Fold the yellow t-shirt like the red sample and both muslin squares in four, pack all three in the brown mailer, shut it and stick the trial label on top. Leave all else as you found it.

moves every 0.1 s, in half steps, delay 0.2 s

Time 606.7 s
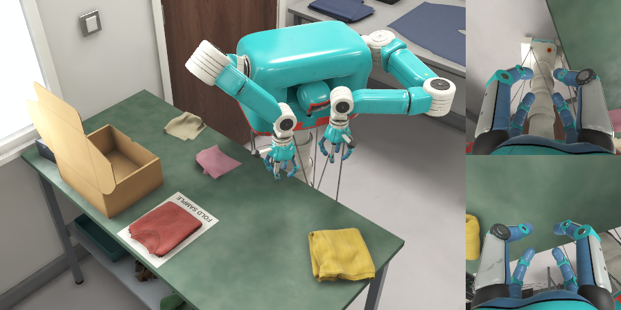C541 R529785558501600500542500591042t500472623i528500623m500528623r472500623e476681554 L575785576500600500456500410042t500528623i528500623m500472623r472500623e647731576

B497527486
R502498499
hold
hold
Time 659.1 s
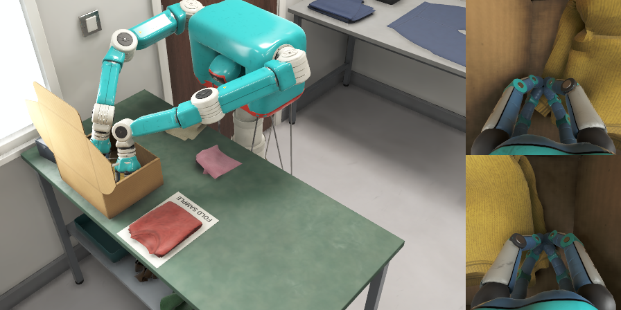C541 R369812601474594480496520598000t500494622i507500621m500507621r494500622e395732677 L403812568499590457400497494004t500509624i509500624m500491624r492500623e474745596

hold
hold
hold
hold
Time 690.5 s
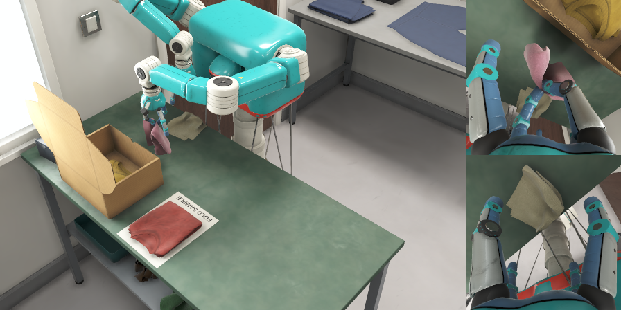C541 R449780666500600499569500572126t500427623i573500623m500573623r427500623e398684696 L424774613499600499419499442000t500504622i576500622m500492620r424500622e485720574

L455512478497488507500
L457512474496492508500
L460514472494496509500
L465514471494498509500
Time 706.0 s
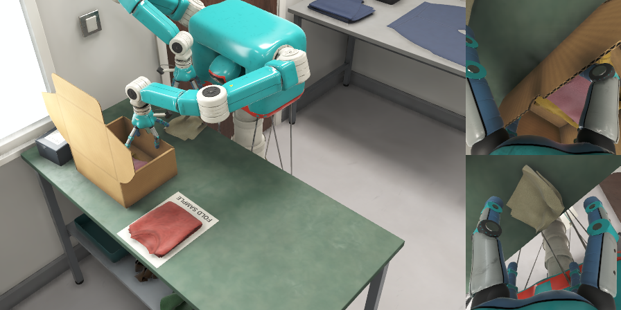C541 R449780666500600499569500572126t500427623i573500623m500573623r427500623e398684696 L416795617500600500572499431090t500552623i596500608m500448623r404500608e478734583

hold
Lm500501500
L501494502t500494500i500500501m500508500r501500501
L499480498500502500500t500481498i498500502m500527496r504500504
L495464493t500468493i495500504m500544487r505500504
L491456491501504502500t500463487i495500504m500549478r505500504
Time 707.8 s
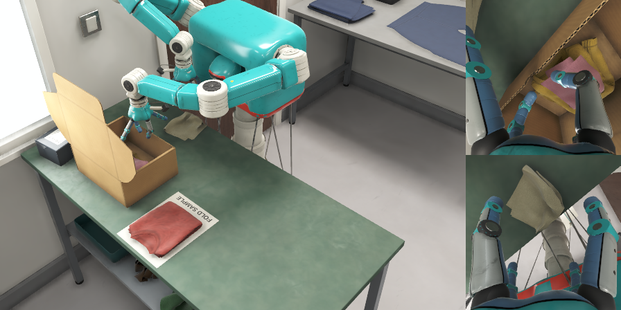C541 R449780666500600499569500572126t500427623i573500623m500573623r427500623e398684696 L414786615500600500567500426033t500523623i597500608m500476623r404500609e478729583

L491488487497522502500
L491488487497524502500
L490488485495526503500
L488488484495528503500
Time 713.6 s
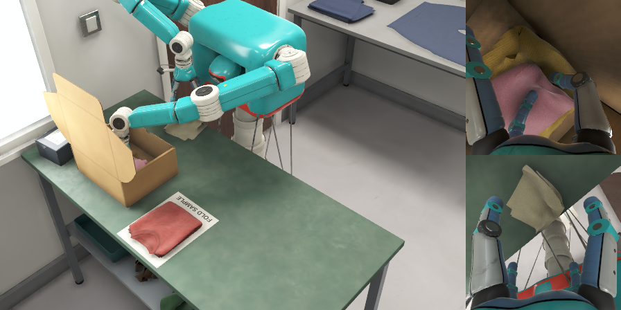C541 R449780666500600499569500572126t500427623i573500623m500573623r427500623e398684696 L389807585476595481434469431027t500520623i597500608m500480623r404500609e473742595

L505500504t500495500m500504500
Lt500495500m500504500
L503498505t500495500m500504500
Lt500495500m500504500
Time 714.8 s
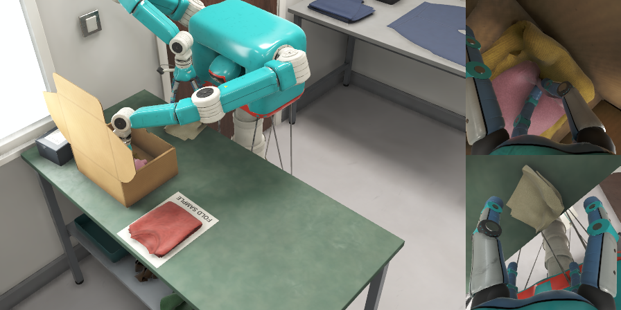C541 R449780666500600499569500572126t500427623i573500623m500573623r427500623e398684696 L391808586476595480434469431001t500505624i597500608m500490624r404500609e474742593

Lt500489494i499500501m500515492r500500499
Lt500474482i497500502m500533474r502500502
L503498500t500463470i495500505m500542453r504500504
Lt500463466i495500504m500545448r506500505
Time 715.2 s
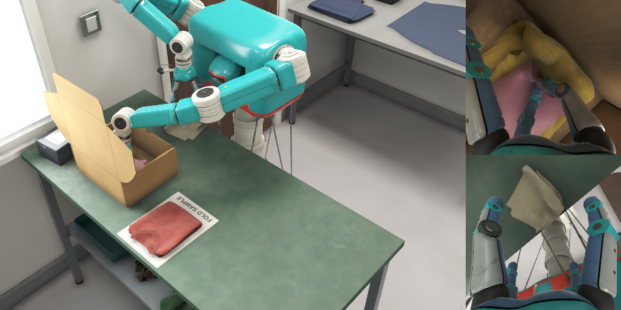C541 R449780667500600499569500572126t500427623i573500623m500573623r427500623e398684696 L391808586476595481434469431000t500506626i596500609m500492627r405500610e474742593

Li495500504r506500505
Lt500464467i495500504r506500504
Li495500504r504500503
Li494500504r503500502
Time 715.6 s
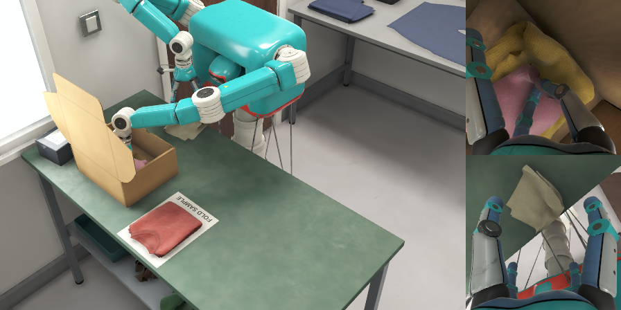C541 R449780666500600499569500572126t500427623i573500623m500573623r427500623e398684696 L391808586476595480434469431000t500504625i590500613m500491626r411500615e474742592

L501494502r504500502
L501490502499500498500r502500501
L502486503i496500502r503500501
L503482505i496500502r504500502
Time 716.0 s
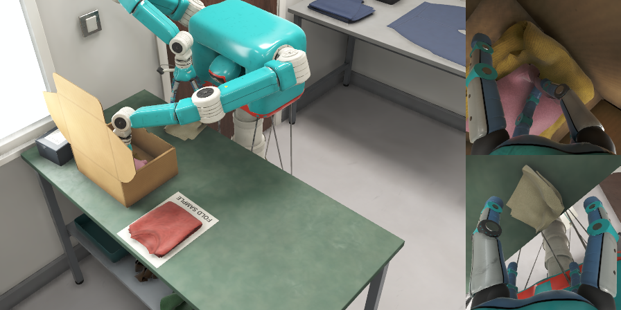C541 R449780666500600499569500572126t500427623i573500623m500573623r427500623e398684696 L391808586476595480434469431000t500504625i584500618m500491626r416500618e474742592

L502478503i496500502r505500503
L502478503i496500502r505500503
L502480503502500499500i496500502
L502482503i496500502r502500501
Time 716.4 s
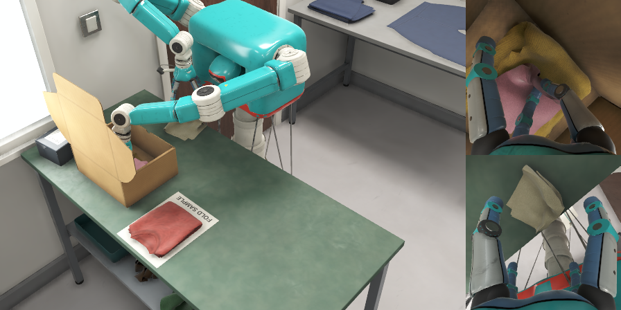C541 R449780666500600499569500572126t500427623i573500623m500573623r427500623e398684696 L391805587477595480434469431000t500504625i580500620m500491626r420500620e474740592

L502484503
L504486502
hold
Li499500500
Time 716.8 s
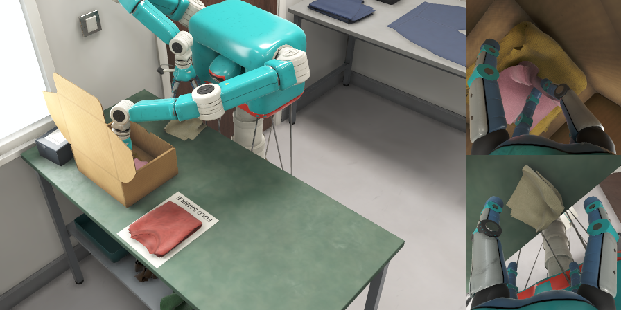C541 R449780666500600499569500572126t500427623i573500623m500573623r427500623e398684696 L392802587477595481434470431000t500504625i576500622m500491626r423500622e474738591

hold
hold
L502488503500500497500
L503478505502500496500
L506472508505500497500
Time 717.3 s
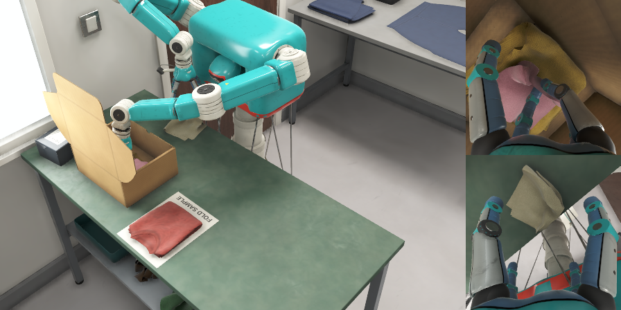C541 R449780666500600499569500572126t500427623i573500623m500573623r427500623e398684696 L392801587477596481434471431000t500504625i575500622m500491626r423500622e475737590

L509468509507500495500
L510462510505500494500
L511458512505500494500
L515454514507500493500
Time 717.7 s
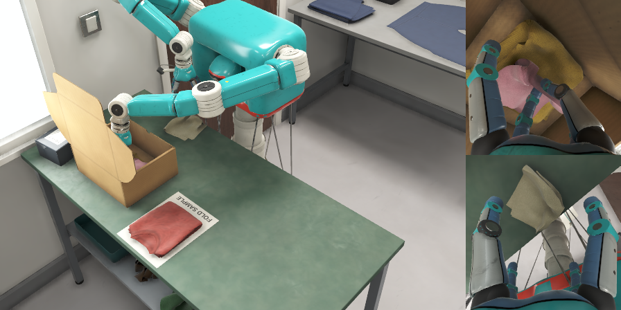C541 R449780666500600499569500572126t500427623i573500623m500573623r427500623e398684696 L393795589481597484433475430000t500504625i575500622m500491626r423500622e475734590

L516452516507500493500
L518448519507500493500
L519448521506498491500
L518448519506500491500
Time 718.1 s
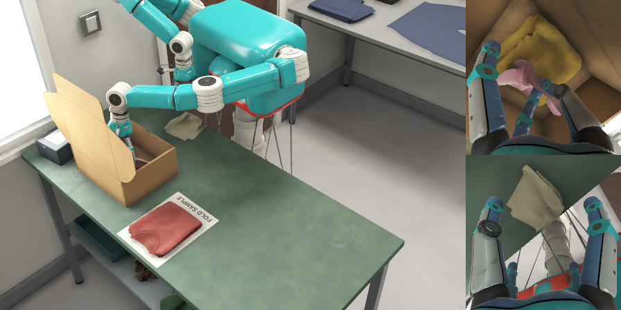C541 R449780666500600499569500572126t500427623i573500623m500573623r427500623e398684696 L396786592486598489432482429000t500504625i575500622m500491626r423500622e475729589

L518454519506502491500
L516456516504508492500
L515460514503512493500
L511464512504512495500
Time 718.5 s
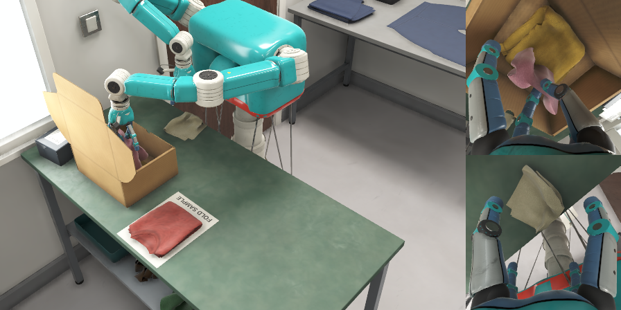C541 R449780666500600499569500572126t500427623i573500623m500573623r427500623e398684696 L400775596492599494430490429000t500504625i575500622m500491626r423500622e475723588

L510468510504512495500
L509472509501512494500
L507476507501510494500
L506480508502508496500
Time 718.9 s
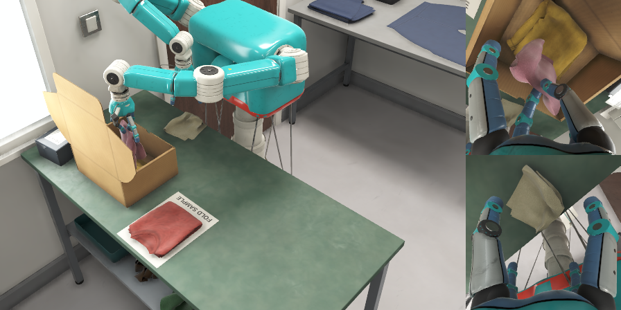C541 R449780666500600499569500572126t500427623i573500623m500573623r427500623e398684696 L402768599496600496423495436000t500503625i575500622m500491626r423500622e476720589

L503484505502508499500
hold
hold
L503496500
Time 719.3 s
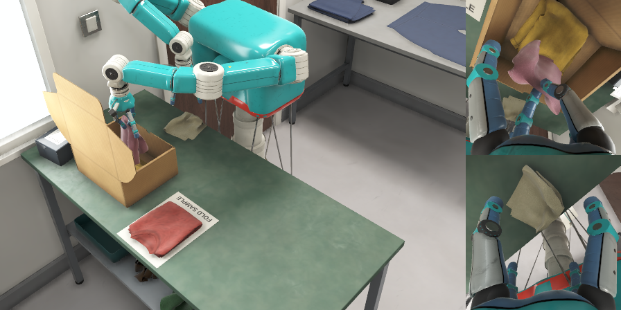C541 R449780666500600499569500572126t500427623i573500623m500573623r427500623e398684696 L403765600498600498419497441000t500503625i575500622m500491626r423500622e475718590

hold
hold
L501498502
hold
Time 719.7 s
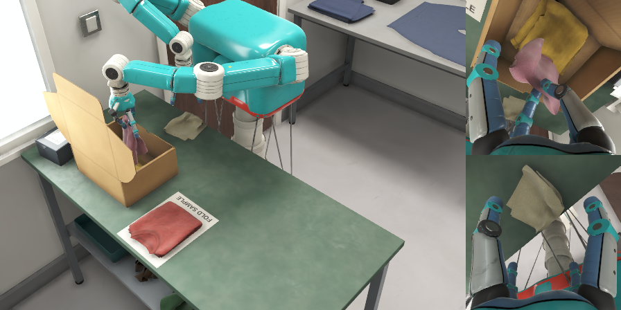C541 R449780666500600499569500572126t500427623i573500623m500573623r427500623e398684696 L403765600498600498419497441000t500503625i575500622m500491626r423500622e475717590

hold
hold
hold
hold
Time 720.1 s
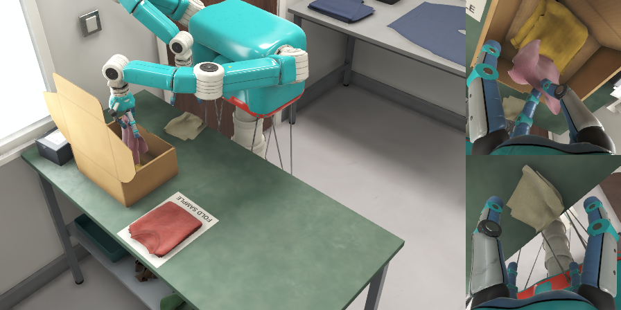C541 R449780666500600499569500572126t500427623i573500623m500573623r427500623e398684696 L403765600498600498419497441000t500503625i575500622m500491626r423500622e475717590

hold
hold
hold
hold
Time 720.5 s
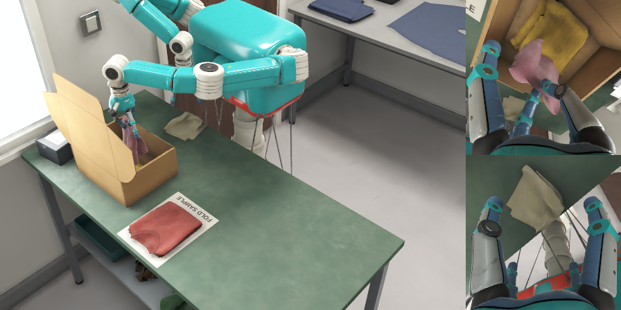C541 R449780666500600499569500572126t500427623i573500623m500573623r427500623e398684696 L403765600498600498420497441000t500503625i575500622m500491626r423500622e475717590

hold
hold
hold
L509488506500498500500
L514478510
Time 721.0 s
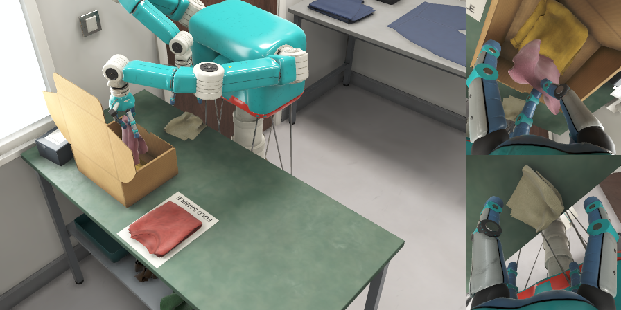C541 R449780666500600499569500572126t500427623i573500623m500573623r427500623e398684696 L403765600498600498419497441000t500503625i575500622m500491626r423500622e475717590

L518474512502498499500
L519476513502496499500
L518476515502496499500
L520476515500496497500
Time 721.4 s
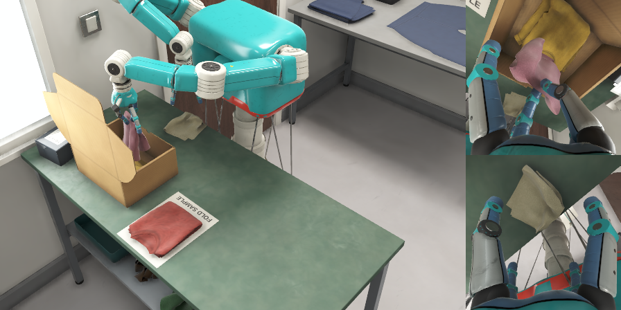C541 R449780666500600499569500572126t500427623i573500623m500573623r427500623e398684696 L406761602498600498421497439000t500503625i575500622m500491626r423500622e477716588

L523478515500496497500
L522480517502496499500
L524480517502494499500
L525482519
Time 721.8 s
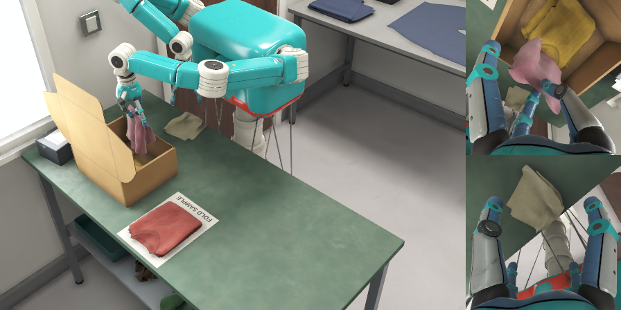C541 R449780666500600499569500572126t500427623i573500623m500573623r427500623e398684696 L410757605500600499423499437000t500503625i575500622m500491626r423500622e479713585

L525486519502496499500
L528490519502494499500
L529494521502494499500
L531496523
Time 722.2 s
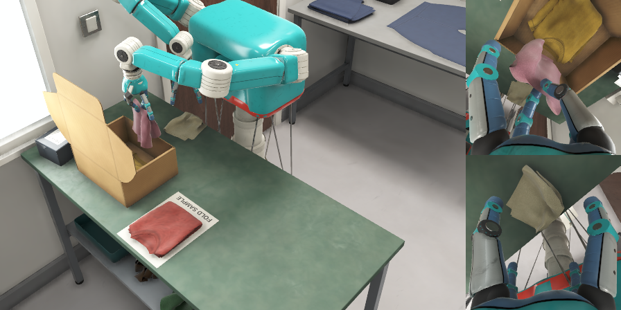C541 R449780667500600499569500572126t500427623i573500623m500573623r427500623e398684696 L415754609500600500425500434000t500503625i575500622m500491626r423500622e481711582

L534498527500496500500e513504484
L538502530500496500500e510510483
L540504528500496500500e510508483
L540504528500496500500e513504484
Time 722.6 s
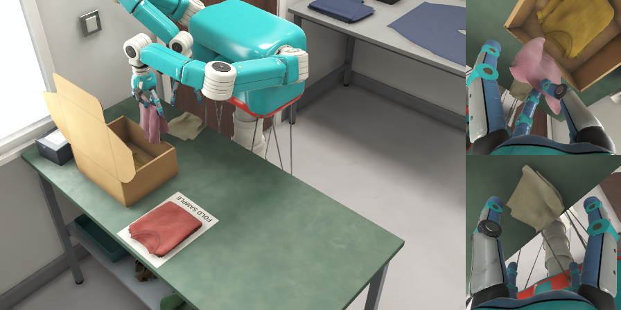C541 R449780666500600499569500572126t500427623i573500623m500573623r427500623e398684696 L422754614500600500427500431000t500503625i575500622m500491626r423500622e484711579

L537506528502496499500e511502488
L532508524502496499500
L525512519500496500500
L519518513500496500500
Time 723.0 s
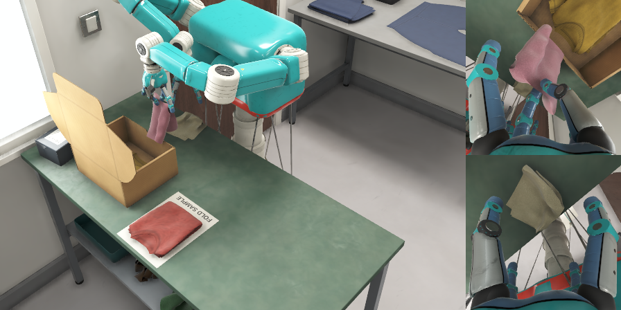C541 R449780666500600499569500572126t500427623i573500623m500573623r427500623e398684696 L430756620500600500430500429000t500503625i575500622m500491626r423500622e486712575

L512528511
L510538508
L509548506
L506550505
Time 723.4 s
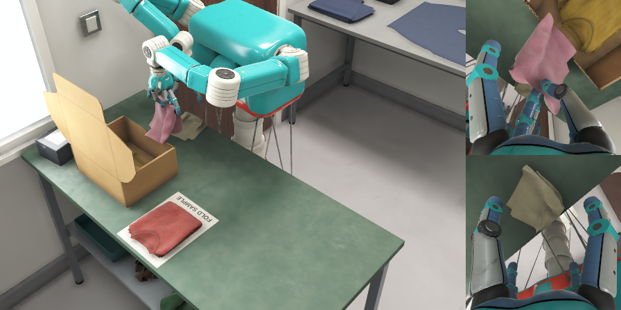C541 R449780666500600499569500572126t500427623i573500623m500573623r427500623e398684696 L434761622500600500431500427000t500503625i575500622m500491626r423500622e487714574

L502542503
L499532498
L489524491498500501500
L478520483498500504500
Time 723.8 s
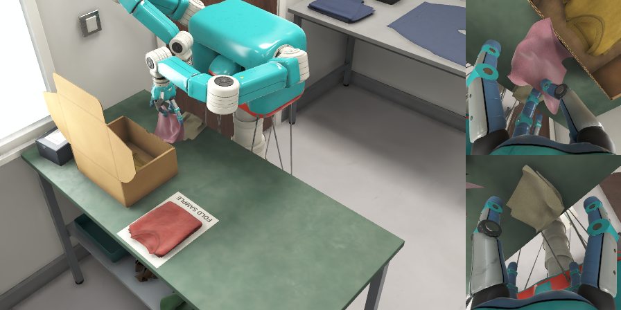C541 R449780666500600499569500572126t500427623i573500623m500573623r427500623e398684696 L435772623501600500431500427000t500503625i575500622m500491626r423500622e486719573

L468518476
L463516472498500501500
L463516472497500502500
L466514475
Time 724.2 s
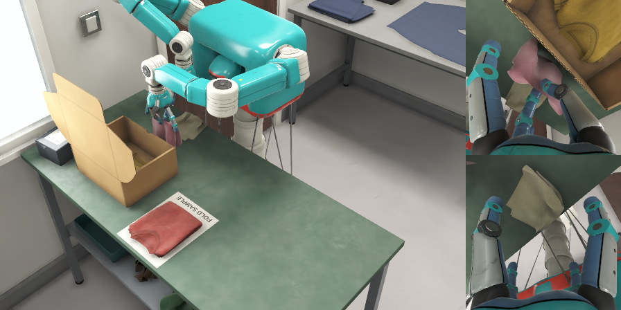C541 R449780666500600499569500572126t500427623i573500623m500573623r427500623e398684696 L429777618499600499431499427000t500503625i575500622m500491626r423500622e486722573

L469514477497500502500
L471514479497500502500
L471514484496500505500
L472512485496500505500
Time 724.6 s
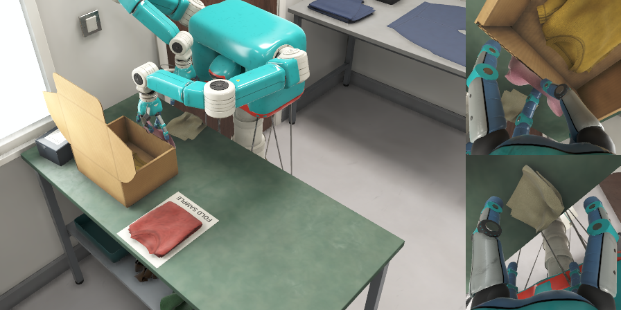C541 R449780666500600499569500572126t500427623i573500623m500573623r427500623e398684696 L422781613498600497431496428000t500503625i575500622m500491626r423500622e484724576

L474512484
L475512486497500502500
L476512487496500505500
L478512486496500505500
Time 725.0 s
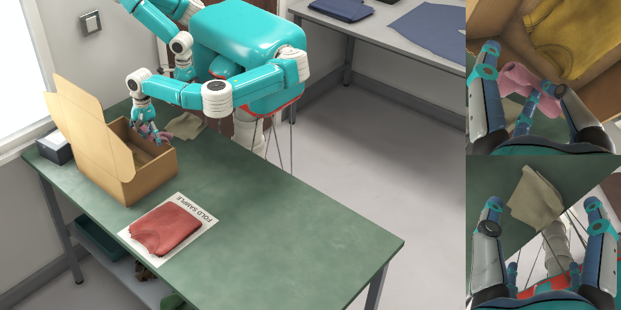C541 R449780666500600499569500572126t500427623i573500623m500573623r427500623e398684696 L415784609496600495431493428000t500503625i575500622m500491626r423500622e482726578

L479514488498500504500
L482514488498500504500
L483514490498500504500
L483514490498500504500
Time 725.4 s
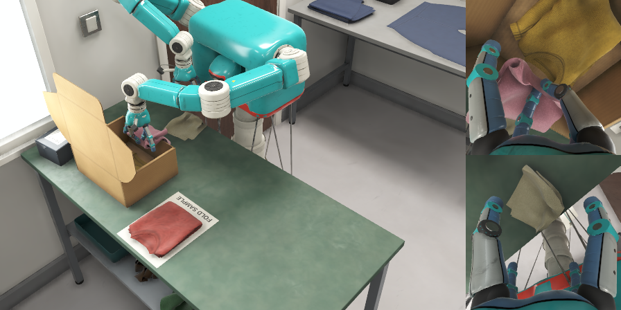C541 R449780666500600499569500572126t500427623i573500623m500573623r427500623e398684696 L410787606493599493432490428000t500503625i575500622m500491626r423500622e480728580

L486512490498500504500
L489510491
L494506495
L497500500498502501500
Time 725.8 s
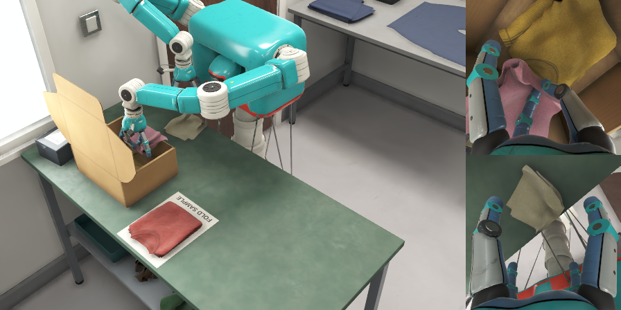C541 R449780666500600499569500572126t500427623i573500623m500573623r427500623e398684696 L406791603490599491432487428000t500503625i575500622m500491626r423500622e479730582

hold
L501496502
hold
hold
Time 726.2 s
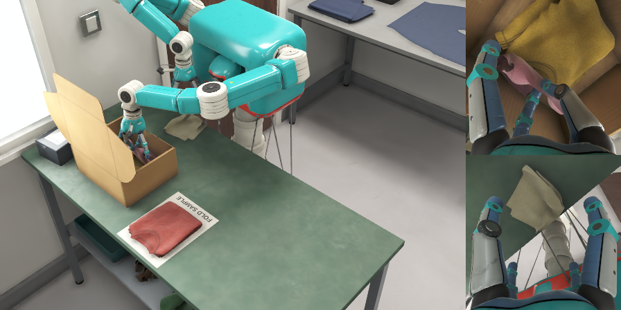C541 R449780666500600499569500572126t500427623i573500623m500573623r427500623e398684696 L406792603489599491431486429000t500504625i575500622m500491626r423500622e478731583

hold
hold
hold
hold
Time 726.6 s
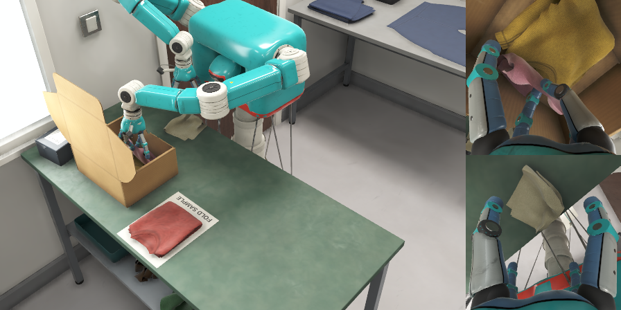C541 R449780666500600499569500572126t500427623i573500623m500573623r427500623e398684696 L406792603489599491431486429000t500504625i575500622m500491626r423500622e478731583

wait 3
L497500495
L490502490498500501500
L485504489498498504500
L482506485496500505500
L480508482496500505500
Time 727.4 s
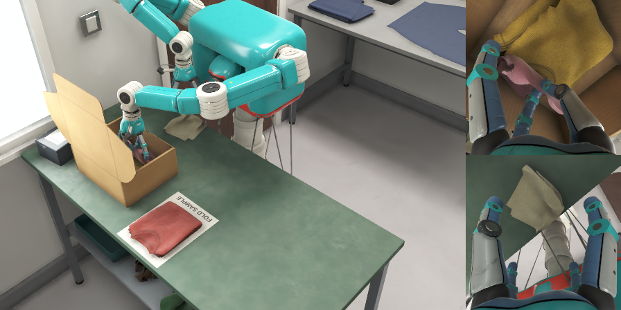C541 R449780666500600499569500572126t500427623i573500623m500573623r427500623e398684696 L404792602489599491431486429000t500504625i575500622m500491626r423500622e478731583

L478508479496500505500
L476510480495500506500
L478512479495500506500
L479514481495500506500
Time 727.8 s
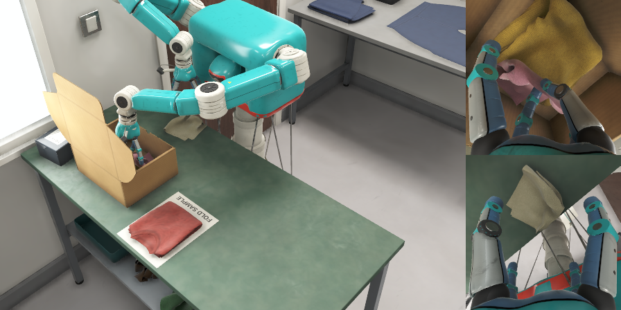C541 R449780666500600499569500572126t500427623i573500623m500573623r427500623e398684696 L400794597486598488432482429000t500504625i575500622m500491626r423500622e477733586

L479514481493500507500
L480514482493500507500
L483514483495500506500
L485514486495500506500
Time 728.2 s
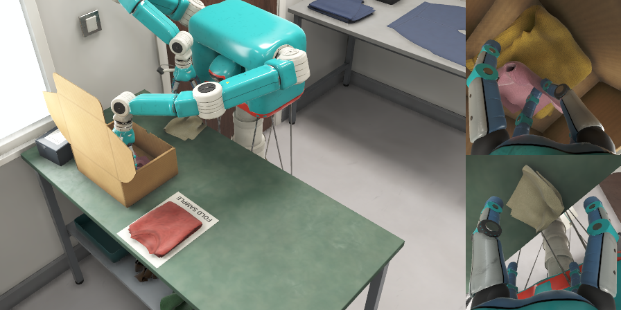C541 R449780666500600499569500572126t500427623i573500623m500573623r427500623e398684696 L394798593481597484433475430000t500504625i575500622m500491626r423500622e475735589

L488512489495500506500
L491508491496500505500
L495506493496500505500
L498502497
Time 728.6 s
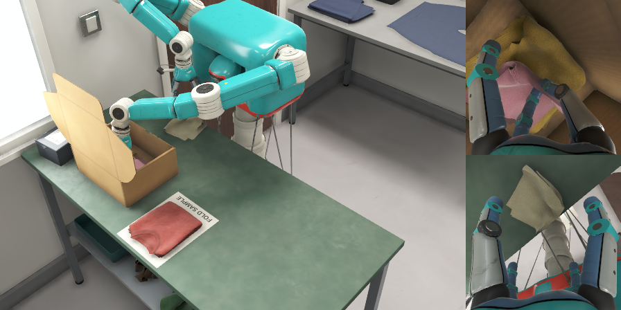C541 R449780666500600499569500572126t500427623i573500623m500573623r427500623e398684696 L391802589477595480435470431000t500504625i575500622m500491626r423500622e474738592

hold
hold
L501498502
Lt500465468m500545450
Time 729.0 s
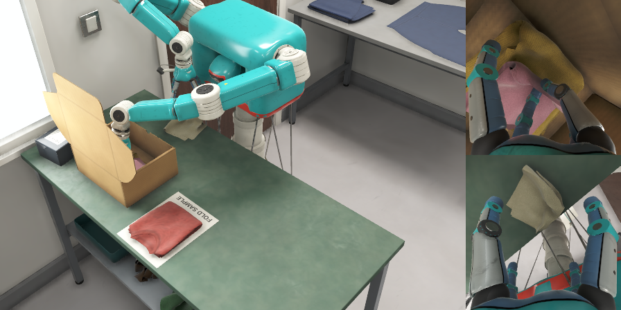C541 R449780666500600499569500572126t500427623i573500623m500573623r427500623e398684696 L390803588475594478435467431000t500504625i575500622m500491626r423500622e474739592

L500498500t500476480i506500497m500535467r495500497
L497496500t500498493i512500494m500509489r489500494
L497496500t500524500i516500491m500483497r483500489
Lt500527499i514500491m500479498r486500490
L499496498498502501500t500528500i510500493m500475500r491500493
Lt500511499m500487501
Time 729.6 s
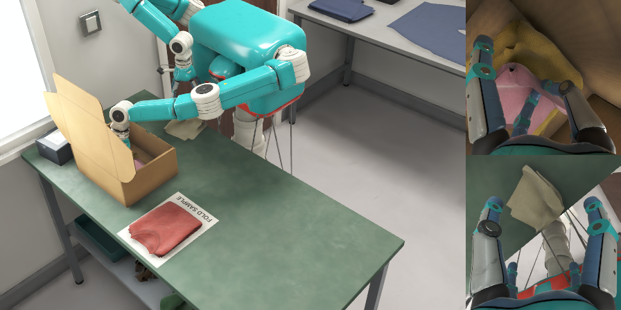C541 R449780666500600499569500572126t500427623i573500623m500573623r427500623e398684696 L389803588475594479435467431002t500507622i585500617m500491622r413500616e473739593

Lt500502500i503500497m500496501r497500497
Li503500497
L501494502i502500498r498500498
L501492502t500499500r497500497
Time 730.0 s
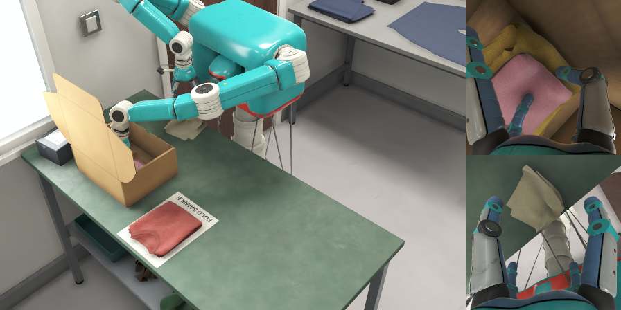C541 R449780666500600499569500572126t500427623i573500623m500573623r427500623e398684696 L389803587474594478435466432048t500531623i594500610m500470623r405500610e473739594

L501488502
L504486502502500499500
L504482502
L504480502
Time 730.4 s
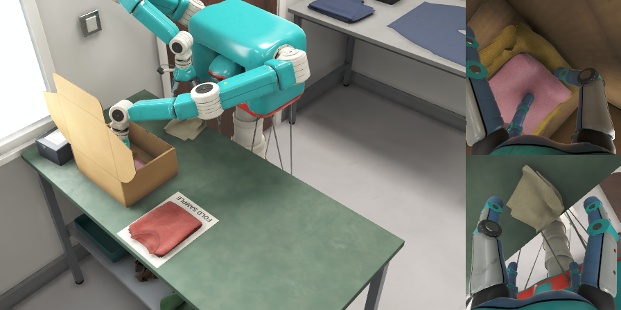C541 R449780666500600499569500572126t500427623i573500623m500573623r427500623e398684696 L389802588474594478435466432045t500530623i596500609m500471623r406500611e473738593

L505478504502500499500
L508476504503500498500
L512470506505500497500
L517466507504500495500
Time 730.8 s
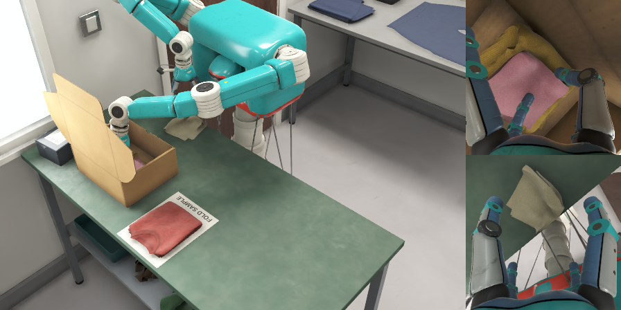C541 R449780666500600499569500572126t500427623i573500623m500573623r427500623e398684696 L390798588475595479434468432045t500529623i596500609m500471623r406500611e474736592

L520462508504500495500
L522460507505500497500
L523460508505500497500
L525462507505500494500
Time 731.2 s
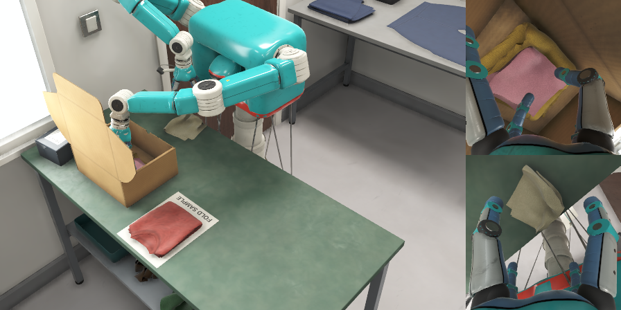C541 R449780666500600499569500572126t500427623i573500623m500573623r427500623e398684696 L393792589478596482434472431045t500529623i596500609m500471623r406500611e475732588

L529462506507500493500
L534462503505500494500
L537464503505500494500
L536466502507500495500
